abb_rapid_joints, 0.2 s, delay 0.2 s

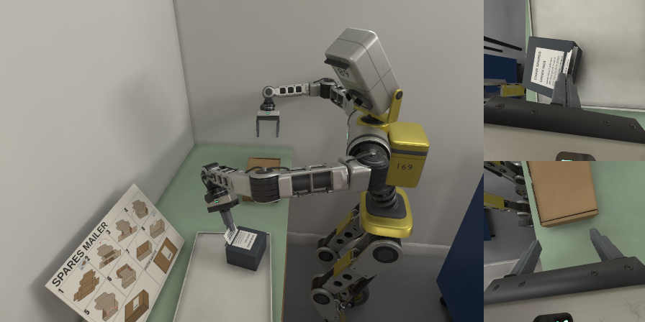R joints 94 61 -97 78 118 -84 -86, 477 -324 964, -7 43 -90, 99 17 0, 85. L joints 89 28 -109 66 94 -106 118, 467 276 890, -41 38 -83, 88 -6 -46, 0. Torso joints 406. Base. Camera 155 1002 1641, 28 -81 -52, -95 -30 -5
T_ROB_R: MoveAbsJ [93.7,61.3,-97.0,77.6,118.2,-84.2,-85.7], vmax, fine, tool0;
T_ROB_R: g_MoveTo 85.4;
T_ROB_L: MoveAbsJ [89.2,28.4,-108.9,66.2,94.1,-105.9,118.1], vmax, fine, tool0;
T_ROB_L: g_MoveTo 0.2;
Set_torso [405.9];
Set_base [0.0,0.0,0.0];

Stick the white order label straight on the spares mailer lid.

T_ROB_R: MoveAbsJ [93.6,61.3,-97.1,77.6,118.1,-84.0,-85.8], vmax, fine, tool0;
T_ROB_L: MoveAbsJ [90.1,29.3,-108.6,68.4,94.0,-105.9,119.5], vmax, fine, tool0;
T_ROB_L: g_MoveTo 0.6;
Set_torso [406.7];
